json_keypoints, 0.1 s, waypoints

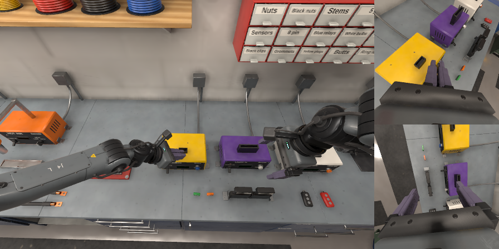R 382 -308 360, 22 14 -96, 96 -22 19, 94. L 547 -79 188, 14 -72 -68, -98 -18 0, 8. Base. Camera 232 -20 809, 59 -16 -79, -26 -96 0
{"right": {"points": [355.3, -325.2, 475.9, 327.2, -295.2, 349.6, 436.3, -320.8, 370.7]}, "left": {"points": [530.8, 7.8, 269.3, 533.6, -81.6, 188.1, 561.0, -76.5, 188.2]}, "base": [0.0, 0.0, 0.000]}

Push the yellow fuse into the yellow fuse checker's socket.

{"right": {"points": [354.9, -325.1, 475.6, 326.7, -295.0, 349.3, 435.8, -320.6, 370.3]}, "left": {"points": [555.2, 14.3, 270.8, 542.4, -73.8, 189.7, 562.7, -74.4, 189.7]}, "base": [0.1, -0.4, 0.000]}
